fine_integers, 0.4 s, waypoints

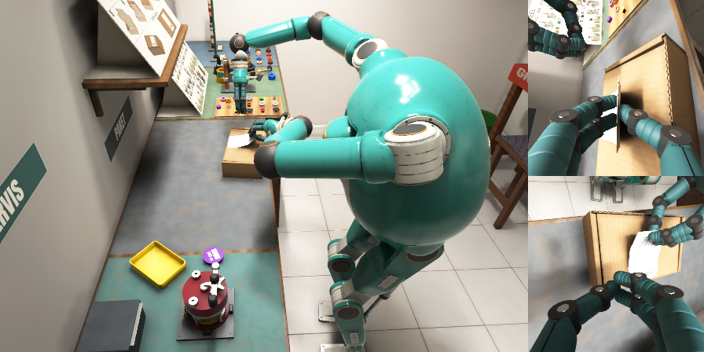R 471 -389 145, -6 45 -89, 1 89 45, 0, tips 0 -4 145, 12 6 146, -12 5 146. L 415 -287 105, 69 -54 -49, -58 -1 -81, 0, tips 0 10 145, 12 -5 147, -12 -3 146. Base. Camera 302 842 838, 5 -77 -63, -100 -7 0
47070,-38862,14541,139,-29952,-7194,0,0,-350,14461,1152,551,14624,-1152,497,14602,41500,-28714,10476,-14919,20027,-14181,0,0,968,14495,1151,-509,14688,-1152,-289,14582,0,0,0

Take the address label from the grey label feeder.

47113,-38879,14544,141,-29959,-7196,0,0,-150,14455,1152,487,14553,-1151,332,14568,41301,-28728,9676,-15239,20166,-14121,0,0,338,14206,1151,-79,14517,-1152,266,14321,5,-1,0
